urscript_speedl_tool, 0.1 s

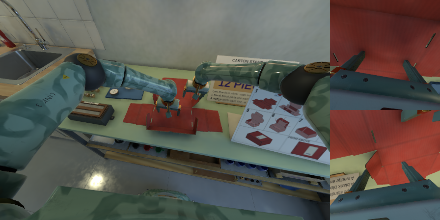R 163 464 474, -4 96 27, -99 -7 10, 90. L 20 523 401, 4 98 17, -98 0 21, 107. Base. Head 6 52. Camera 539, 0 78 62, 100 0 0

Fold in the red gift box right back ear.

speedl(in_tool([0.006, 0.061, 0.002, -0.61, 0.04, -0.02]), a=5) # right
rq_move(74) # right
speedl(in_tool([0.000, 0.000, 0.000, 0.00, 0.00, 0.00]), a=5) # left
rq_move(5) # left
set_base([0.000, 0.000, 0.00])
set_head([0.00, 0.00])
